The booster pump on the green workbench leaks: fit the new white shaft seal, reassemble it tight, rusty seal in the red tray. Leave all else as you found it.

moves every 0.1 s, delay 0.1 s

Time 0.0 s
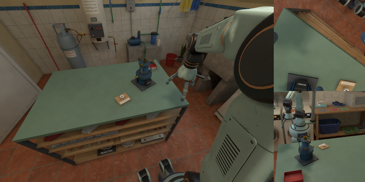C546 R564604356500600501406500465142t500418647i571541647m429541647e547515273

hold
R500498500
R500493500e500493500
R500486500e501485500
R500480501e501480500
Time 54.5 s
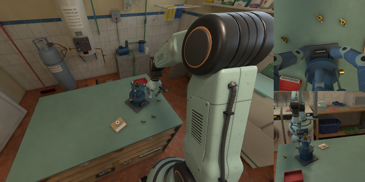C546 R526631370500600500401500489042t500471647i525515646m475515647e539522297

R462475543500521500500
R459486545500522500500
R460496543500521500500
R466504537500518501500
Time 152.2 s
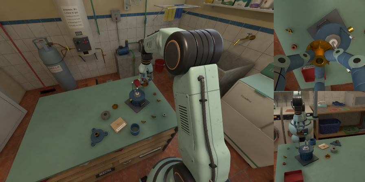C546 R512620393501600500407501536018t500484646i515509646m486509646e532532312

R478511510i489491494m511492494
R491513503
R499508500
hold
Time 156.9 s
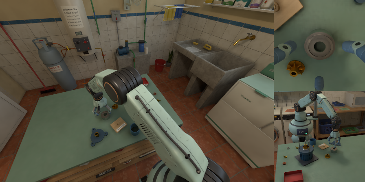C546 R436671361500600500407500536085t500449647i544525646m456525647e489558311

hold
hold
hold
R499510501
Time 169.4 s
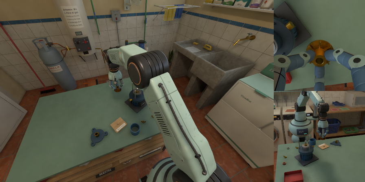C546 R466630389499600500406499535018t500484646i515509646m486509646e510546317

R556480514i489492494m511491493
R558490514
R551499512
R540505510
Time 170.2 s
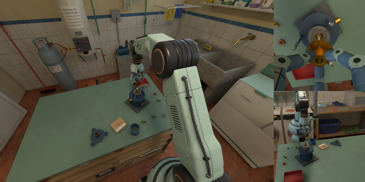C546 R501624398500600500406500535018t500484646i515509646m486508646e526539317

hold
R500513500
R500526500
R500527500
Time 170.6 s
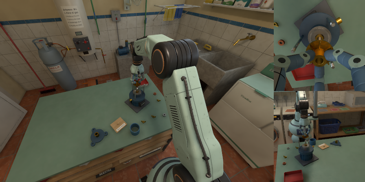C546 R501627398500600500406500535018t500484646i515509646m486508646e526539318

R500521500
R500522499
R500525499
R500522500
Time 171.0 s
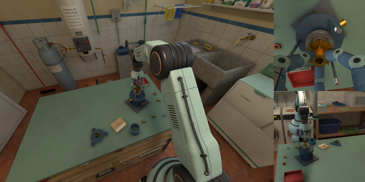C546 R501638398500600500406500535018t500484646i515509646m486508646e525542321

R500515500i490491494m511491494
R500508500
hold
R500501500
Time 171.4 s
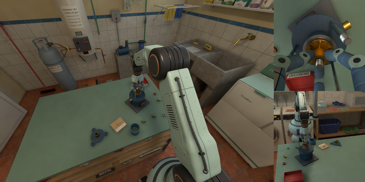C546 R501645398500600500406500535018t500484646i515509646m486508646e525545322

hold
Rt500509496i492494496m508493496
Rt500503499i497498499m503497499
R500500500t500499500i501500500m499500500
Rt500497500i503501500m497501500
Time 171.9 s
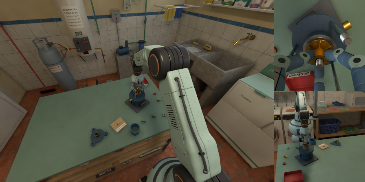C546 R501645398500600500406500535019t500483647i516509646m485509646e525545322

R500497500t500495500i504502500m496502500
R500484500t500490500i509505500m492505500
R500470500t500492500i506504500
R500464500
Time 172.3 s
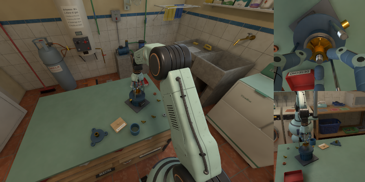C546 R501641398500600500406500535033t500475647i522512646m479512646e525544321

R502464499m498501500
R509473494500496500500i500500501
R519485488500491500500
R535493479500483500500
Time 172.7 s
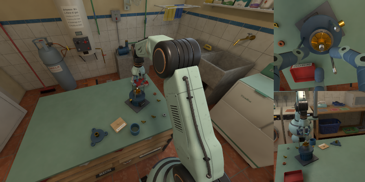C546 R504627396500600501405500531039t500472647i524514647m476514646e527538317

R548499471499476500500
R553504467499474500500
R555510466500473499500
R553516468500473499500
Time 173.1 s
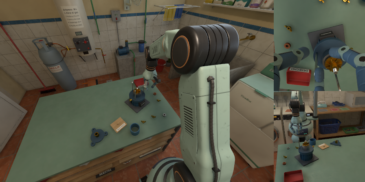C546 R525628383499600500400499497039t500472647i524514647m476514646e536528307

R552523468499474499500
R549532470499476499500
R542539475500478500500
R534548479500482500500
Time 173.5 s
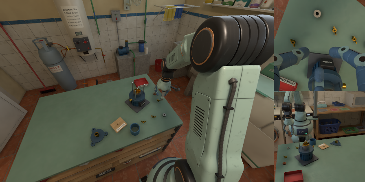C546 R547640370500600501409500460039t500472647i524514647m476514646e544523301

R527555484500486499500
R519560489500490499500
R512559493500494499500
R506549496
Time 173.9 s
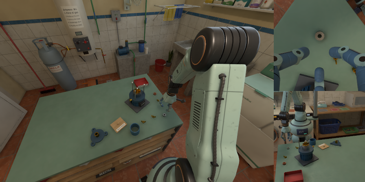C546 R558664364500600500418500443039t500472647i524514647m476514646e550529310

R502536498500499500500
R500519499
R500506500
hold
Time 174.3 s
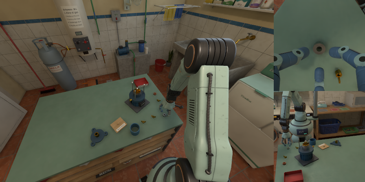C546 R559677363500600500419500441039t500472647i524514647m476514646e552538320

hold
R500511500
R500522499
R500524500
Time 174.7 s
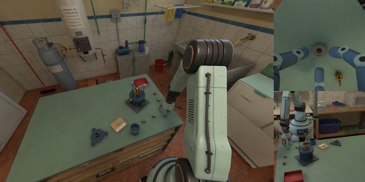C546 R559681363500600500419500441039t500472647i524514647m476514646e552540322

R500519500
R500511500
hold
hold
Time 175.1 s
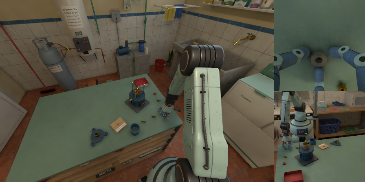C546 R559687363500600500419500442039t500472647i524514647m476514646e552545326

Rt500505500i495497500m504498500
hold
Rt500505500i495497500m504498500
Rt500505500i495497500m504498500
Rt500505500i495497500m504498500
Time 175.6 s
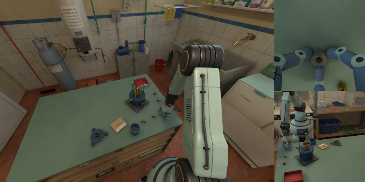C546 R559687363500600500419500442030t500477647i519511647m480512646e552545326

Rt500505500i495497500m504497500
Rt500501500i498499499m501499500
Rt500506497i492495495m507496496
Rt500511495i486492492m513493493
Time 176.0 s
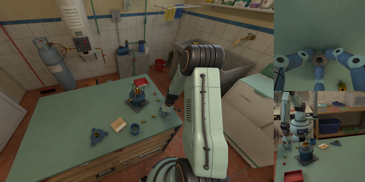C546 R559687363500600500419500442024t500480648i517510648m482511647e552545326

Rt500514493i483490490m517491491
R500498500m516491492
R500488500m515492492
R500475500
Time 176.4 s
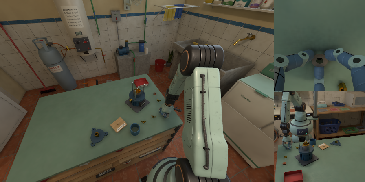C546 R559687363500600500419500442021t500482646i516509647m483510646e552545326

R498461501500499500500i483489490
R496451502500498500500
R492444504500496500500
R488442507499494500500
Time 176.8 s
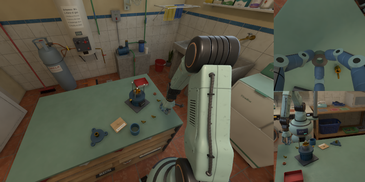C546 R558671363500600501420500440021t500482646i516509647m483510646e551535316

R483443511499492500500
R479446514499489500500
R472450518500485500500
R465454521500483500500
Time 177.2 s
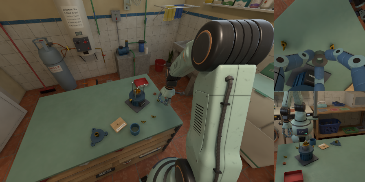C546 R551646368500600500428500431021t500482646i516509647m483510646e547524303

R460463524499481500500
R456471528499478500500
R452478531500476501500
R449484532500475501500
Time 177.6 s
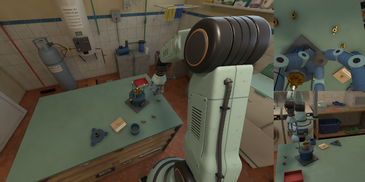C546 R534629378501600500451500413021t500482646i516509647m483510646e540524302

R448491532500474501500
R449496531500475501500
R457501526501479501500
R466506521501483501500m516493492
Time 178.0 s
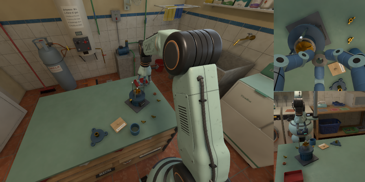C546 R511624392500600499487499401021t500482646i516509647m483510646e531533312

R481511512500490500500
R493513505
R499508501501499501500
hold
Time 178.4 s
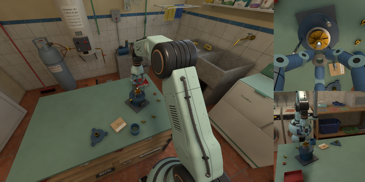C546 R502628398501600499504499400021t500482646i516509647m484510646e526540318

hold
hold
R500512501
R500522501
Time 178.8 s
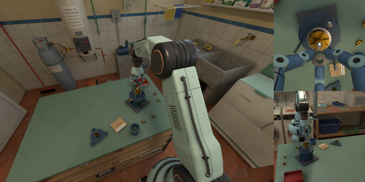C546 R501628398500600500505500400021t500482646i516509647m484510646e526539318

R500523501
R500518500
R500515499
R500512499
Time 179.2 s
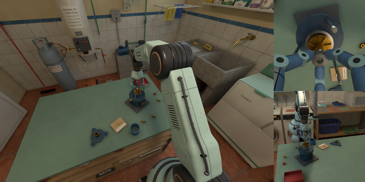C546 R501638398500600500505500400021t500482646i516509647m484510646e525542320

R500507500
hold
hold
R500501500500524500500
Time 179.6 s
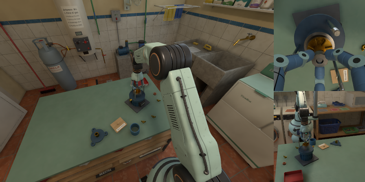C546 R501641398500600500505500400021t500482646i516509646m484510646e525543321

R500501500500547500500
R500501500500555500500
R500501500500556500500
R499501500500556500500
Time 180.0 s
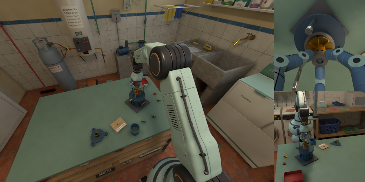C546 R501641398500600500443500418021t500482646i516509647m484511646e525543321

R499501500500557500500i482491490
R499501500500556500500
R499501500500557500500
R499501500500556500500
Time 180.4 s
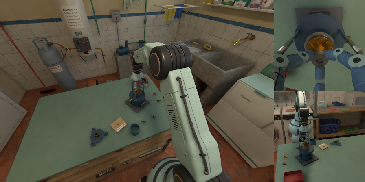C546 R501641398500600500401500489021t500482646i516509647m484510646e525543321

R499501500500556500500
R499501500500557500500
R499501500500556500500
R499501500500557500500
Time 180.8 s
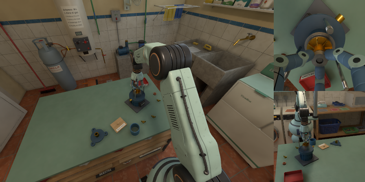C546 R501641398500600500425500566021t500482646i516509646m484510646e525543321

R499501500500556500500
R499501501500556500500i482492491m514492493
R499501501501558500500
R499501500501557500500
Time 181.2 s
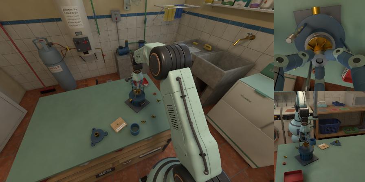C546 R501641398500600500498500600021t500482646i516509646m484510646e525543321

R500501501500557500500
R500501501500556500500
R500501501500557500500
R500501501500557500500
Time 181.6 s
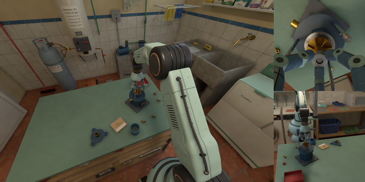C546 R501641398500600500574500568021t500482646i516509646m484510646e525543321

R500501500500557500500
R500501500500556500500
R500501500500557500500
R500501500500555499500
